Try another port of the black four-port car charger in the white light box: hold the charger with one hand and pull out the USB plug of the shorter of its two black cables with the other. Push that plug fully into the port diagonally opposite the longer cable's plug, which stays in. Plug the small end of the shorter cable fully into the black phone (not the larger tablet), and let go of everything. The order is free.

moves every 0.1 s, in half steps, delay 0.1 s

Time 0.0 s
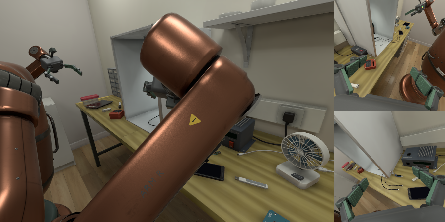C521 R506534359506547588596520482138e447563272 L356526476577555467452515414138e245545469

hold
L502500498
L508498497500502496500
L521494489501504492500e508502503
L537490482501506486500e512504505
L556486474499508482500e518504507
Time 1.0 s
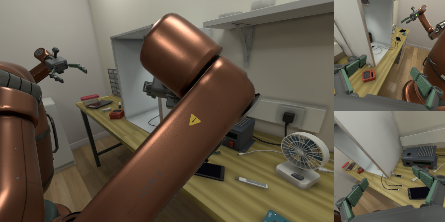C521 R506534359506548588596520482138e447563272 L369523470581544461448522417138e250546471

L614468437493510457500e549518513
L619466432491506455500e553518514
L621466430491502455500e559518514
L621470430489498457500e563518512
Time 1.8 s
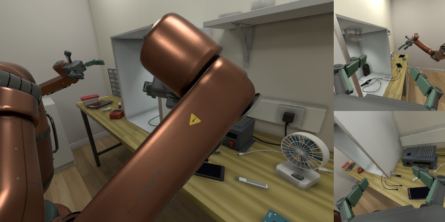C521 R506534359506548588596520482138e447563272 L407514449589500455458536417138e269550476

L606538447489476487500e572510505
L598556448492472495500e570506505
L587576452496470502500e568504502
L575592455501470508500e564502502
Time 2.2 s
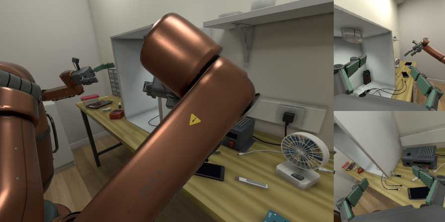C521 R506534359506548588596520482138e447563272 L425519439593489466471534411138e281552477

L563606458505470516500e562498500
L551616459509472521500e558496500
L539620462512474525500e556492500
L526618466514476527500e552490499
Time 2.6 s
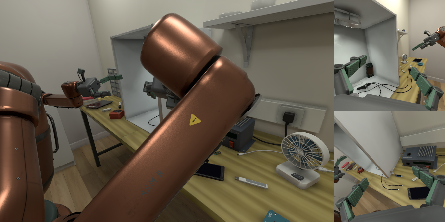C521 R506534359506548588596520482138e447563272 L437535432598495481484534407138e292553477

L514610471516480527500e546488499
L504600474516482525500e540488499
L497590480515486523500e534490500
L495574484513488521500e530490500
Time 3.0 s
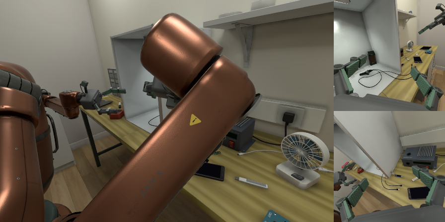C521 R506534359506548588596520482138e447563272 L441554427599510494490540409138e300553476

L495556488511492517500e524492500
L495538492507496512500
L496522496
hold
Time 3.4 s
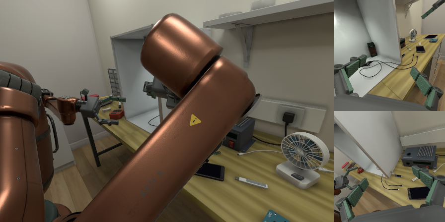C521 R506534359506547588596520482138e447563272 L440564425598520501491545411138e304552476

hold
hold
R498500500500500500460 L500498498500500500460
R500506498498504500460 L503500490500500502460
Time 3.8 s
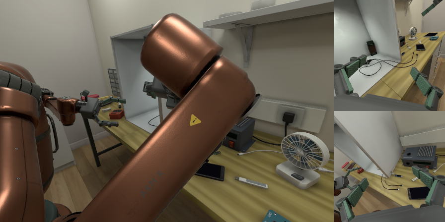C521 R506534359506548588596520482138e447563272 L440566424598522501491546412138e304552476

R504516498494510502460 L510502477498500506460
R510534495488520503460 L521508449493500514460
R514548493484530507460 L533516426487502519460
R517558491480536507460 L550524405484504525460
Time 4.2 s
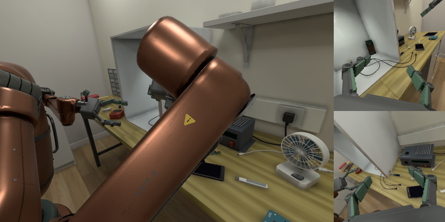C521 R506536358510550586595520477115e445563270 L441566421597524500489544411115e308550475

R519562491479538509460 L563532396482508529460
R519564491477538509460 L577538397480510531460e625456460
R521564491477538509460 L585542401480512533460e619456454
R519564491478538507460 L592546412480514531460
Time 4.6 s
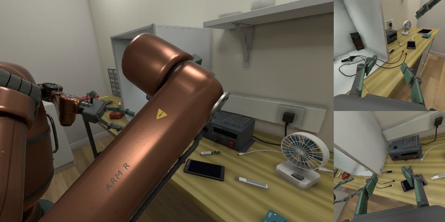C521 R509546357525561576587521455079e440561266 L451571405592538494480533408078e327544471

R517564491478538507460 L598548418480516529460
R517564491477538509460 L603550429478516527464
R519564491477538509460 L606552437478518525500
R519564491479538509460 L604550447480516523500e593448426
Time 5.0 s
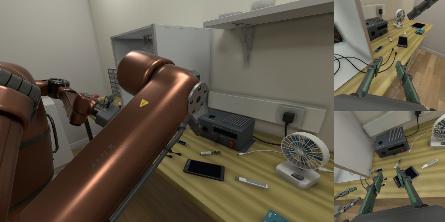C521 R513557356537571560574517435042e438557263 L467579391583552481468518407042e345537461

R519564491480538507467 L595544458483516519500e585448425
R517562491478538507500 L572530471485512513500e566454436
R517562491478538507500 L549518483489508507500e547464453
R517562491477538509500 L526508494e524478473
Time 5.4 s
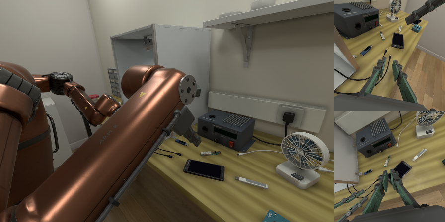C521 R516568354544579542557511419006e441552262 L483588383574559468458503409024e360529449

R515560491480538507500 L512502499498500502500e513492487
R512548493482530507500
R508534495486522503500
R506518498492514501500
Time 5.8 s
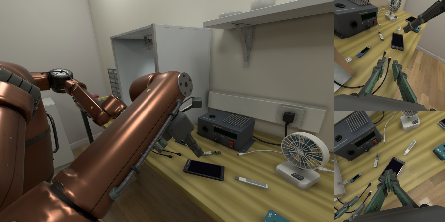C521 R519579353548585522538503408000e448548265 L487589382572560466457500410024e363526446

hold
R500500500
hold
L498500500
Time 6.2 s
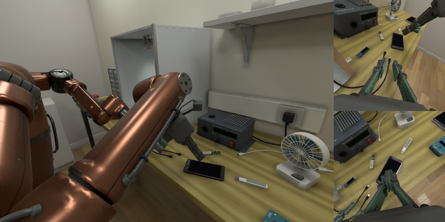C521 R520581353548586516532500405000e451547266 L487589382573560466457500410024e363526446

hold
hold
R504506502 L508504495
R510514505 L519510489500502500500
R524528506 L533518480
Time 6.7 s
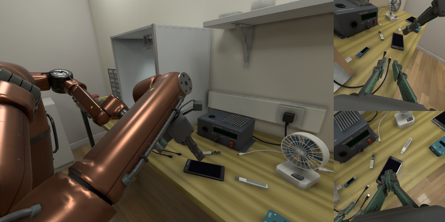C521 R520581353548586516533500405000e451547266 L487589382573560466457500410024e363526446

R534538508500498502500 L542524477
R540546509 L537524478
R538546508 L527522486
R526540508 L514512493
